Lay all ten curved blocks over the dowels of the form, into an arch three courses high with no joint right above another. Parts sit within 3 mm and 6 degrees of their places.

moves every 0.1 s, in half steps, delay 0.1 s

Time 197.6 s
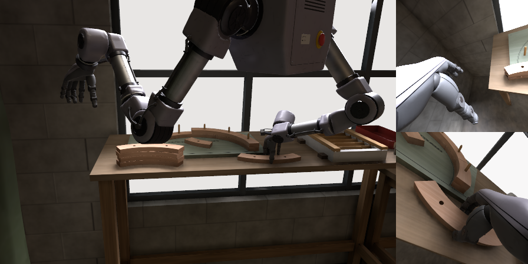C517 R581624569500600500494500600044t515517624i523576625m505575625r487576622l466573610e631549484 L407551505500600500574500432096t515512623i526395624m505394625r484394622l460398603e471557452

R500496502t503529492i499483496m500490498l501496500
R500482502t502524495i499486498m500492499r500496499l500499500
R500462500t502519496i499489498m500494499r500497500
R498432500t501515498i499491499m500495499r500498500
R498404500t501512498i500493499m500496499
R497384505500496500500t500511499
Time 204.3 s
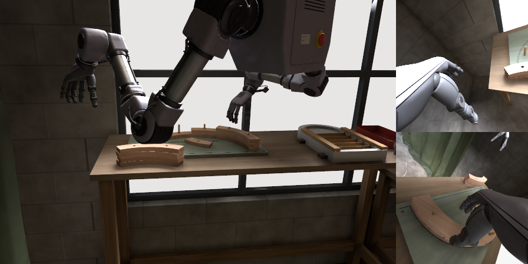C517 R554593619500600500422500437070t515504624i524589626m505589625r485589622l463589609e624542577 L407551505500600500574500432096t515512623i526395624m505394625r484394622l460398603e471557452

B493498522
B489497534
B486496545
B483495556
B481494565
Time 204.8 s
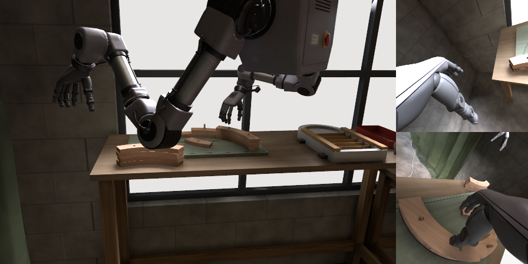C517 R543593616500600500430500429070t515504624i524589626m505589625r485589622l463589609e618542580 L409551485500600500581500441096t515512623i526395624m505394625r484394622l460398603e477557442

B479493571
B478492575
B477492579
B477492579
B477492578
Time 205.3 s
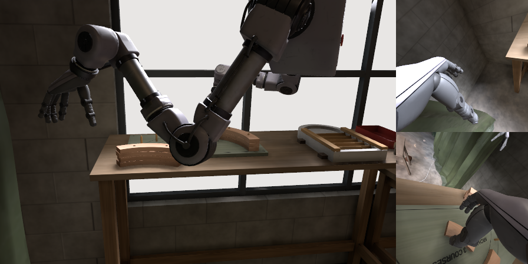C517 R517593602500600500452500413070t515504624i524589626m505589625r485589622l463589609e600542588 L423551440500600500594500465096t515512623i526395624m505394625r484394622l460398603e500557417

B477492574
B479493570
B482494562
B484495555
B487496544
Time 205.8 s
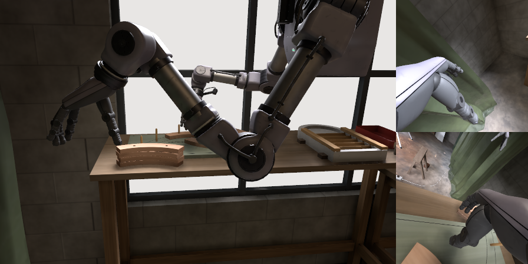C517 R497593583500600500475500403070t515504624i524589626m505589625r485589622l463589609e580542590 L448551402500600500600500490096t515512623i526395624m505394625r484394622l460398603e529557399

R500500500 B490497533
B494498520
B497499509
hold
hold
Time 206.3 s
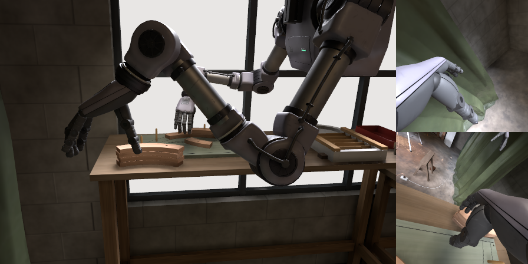C517 R492593575500600500484500401070t515504624i524589626m505589625r485589622l463589609e572542590 L458551391500600500600500499096t515512623i526395624m505394625r484394622l460398603e542557395

R493500497500512500500
R487500494500526500500
R478500492500546500500
R468500490500564500500
R461500487500578500500
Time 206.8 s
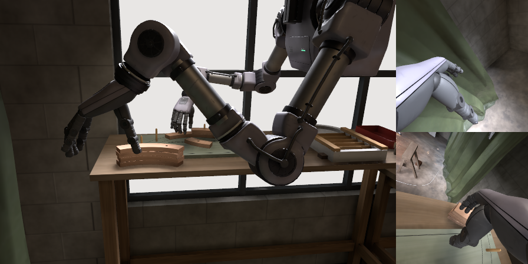C517 R488593574500600500460500408070t515504624i524589626m505589625r485589622l463589609e574542590 L458551391500600500600500499096t515512623i526395624m505394625r484394622l460398603e542557395

R459500486500584502500
R456500484500588502500
R456500484500588502500
R456500482500588502500
R456500482500590502500
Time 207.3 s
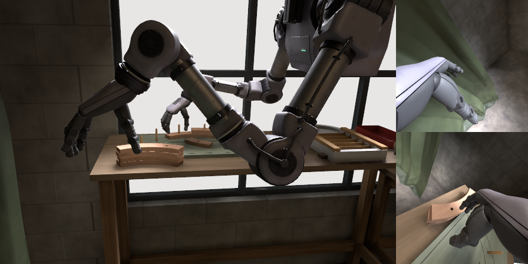C517 R477593571501600500407500462070t515504624i524589626m505589625r485589622l463589609e579551581 L458551391500600500600500499096t515512623i526395624m505394625r484394622l460398603e542557395

R456500484502588502500
R455500486502588500500
R454500484502588500500
R456500484502588500500
R456500482502590500500
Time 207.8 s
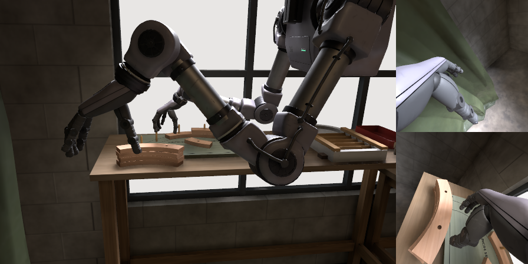C517 R465593567500600499408500539070t515504624i524589626m505589625r485589622l463589609e568565550 L458551392500600500600500499096t515512623i526395624m505394625r484394622l460398603e542557395

R456500482502588500500
R454500484502588500500
R456504484502586498500
R458514484502582498500
R462526485502570500500
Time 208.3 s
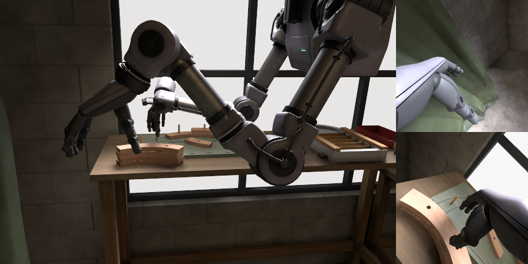C517 R454594563500600499463501593070t515504624i524589626m505589625r485589622l463589609e545561528 L458551391500600500600500499096t515512623i526395624m505394625r484394622l460398603e542557395

R476536490502548500500
R489538496502524500500
R498526500500508500500
R500510500
hold
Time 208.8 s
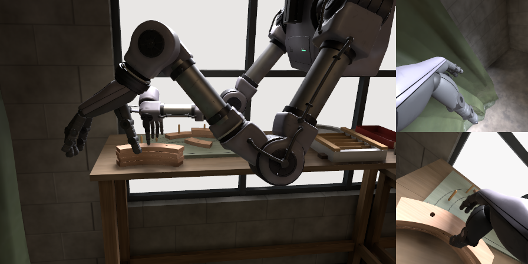C517 R450601562500600500493500600070t515504624i524589626m505589625r485589622l463589609e533554524 L458551391500600500600500499096t515512623i526395624m505394625r484394622l460398603e542557395

hold
hold
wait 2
R500514500t500504500i500498500m500496500r500496500l501497500
R500530500t500508500i499494500m500493500r501493500l501494500
R502538498t500511500i499491500m500490500r501490500l502491500
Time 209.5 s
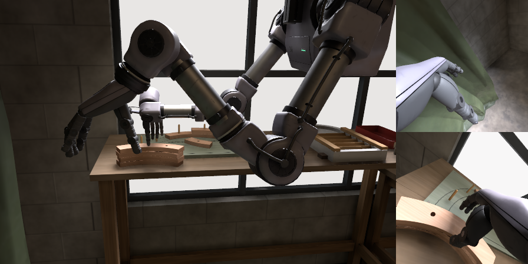C517 R450603562500600500493500600066t515506624i524588626m505587625r486587622l464586610e533554524 L458551391500600500600500499096t515512623i526395624m505394625r484394622l460398603e542557395

R502534500t500511500i499490500m500490500r501490500l502491500
R500520500t500504500i499490500m500495500r500495500l501495500
Rt500497500i500495500m500495500r500495500l501495500
R500500500t500505499i500497499m500498499r500495500l501496500
Rt502524496i499490498m500494499r500495500l501496500
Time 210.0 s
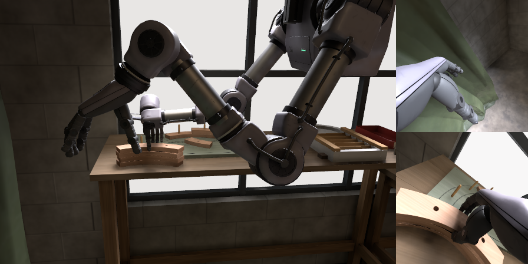C517 R450609562500600500493500600048t515513624i523576626m505576625r487576622l466575609e533554525 L458551391500600500600500499096t515512623i526395624m505394625r484394622l460398603e542557395

Rt503538489i499481495m500491497r500495499
Rt503540487i498477494m500489497r500494499
R498500500t503538488i498476494m500487497l500499500
Rt503534490i498478495m500488497l501497500
Rt503529493i499483497m500490498r500495499
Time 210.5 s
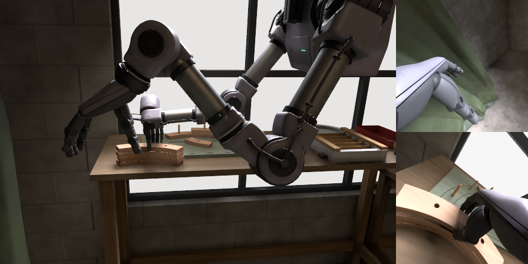C517 R450609561500600500493500600043t514518624i523576625m505575625r487573622l467572609e533554524 L458551391500600500600500499096t515512623i526395624m505394625r484394622l460398603e542557395

R500498500t503522496i499487498m500493499r500497499
R500486500t502514498i499491499m500496499
R500468502t502510499i499493499m500497499r500498500
R497442507500496500500t501508499i500495499r500499500
R496428519500486500500i500494499
R487438551500462500500t501513498i499492499m500496499
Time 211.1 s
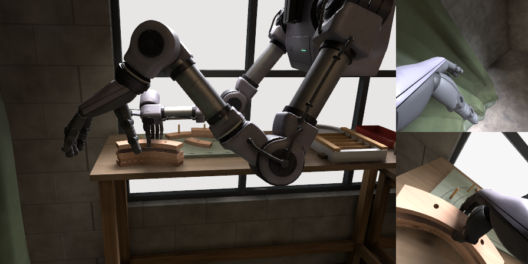C517 R450603562500600500492500600045t515515625i523576626m505575625r487572622l467570609e533554525 L458551391500600500600500499096t515512623i526395624m505394625r484394622l460398603e542557395

R479458583500436500500t502519497i499489498m500495499r500498500
R477478600502424500500t502522496i499488498m500494499
R475490603500422500500r500497499
R475500601500422500500t502520496
R475504601500424502500i499489498
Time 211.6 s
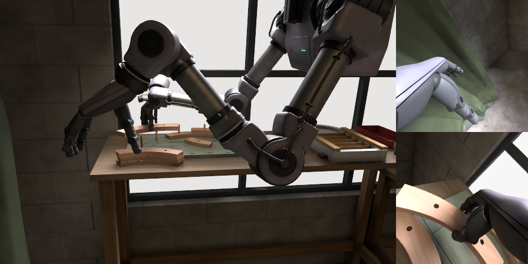C517 R445593582501600500442500581044t515516625i523575625m505574625r487572622l467570609e538556543 L458551391500600500600500499096t515512623i526395624m505394625r484394622l460398603e542557395

R477514592500430502500t501519497m500495499r500498500
R480522577498442502500t501518497i499490498
R487530551498464502500t501517497
R495530525500484502500
R499524504500494500500
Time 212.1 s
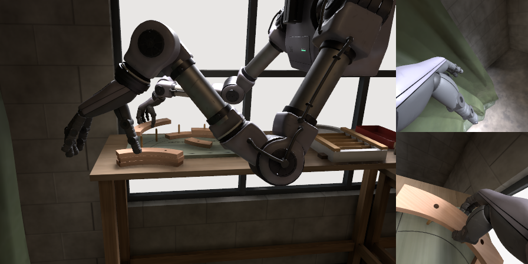C517 R440597603500600500408500538044t515516624i523575625m505575625r487572622l467570609e537548563 L458551392500600500600500499096t515512623i526395624m505394625r484394622l460398603e542557395

hold
hold
hold
hold
hold
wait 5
